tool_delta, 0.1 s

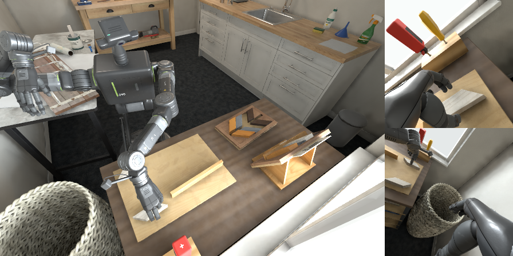R -579 480 570, 0 100 0, 26 0 -97, 96, tips 15 -12 123, 21 106 124, 4 106 125, -13 107 122, -28 104 102. L -146 736 250, 0 100 0, -59 0 81, 56, tips 15 -11 124, 24 -82 126, 7 -82 126, -10 -40 66, -21 -39 59. Base. Camera 794, 2 73 68, 100 -3 0

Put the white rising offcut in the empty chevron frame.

R500500500500500500500 L501501509500500500490t500493500i500507500m500507500r500500500l500500500 B500500500
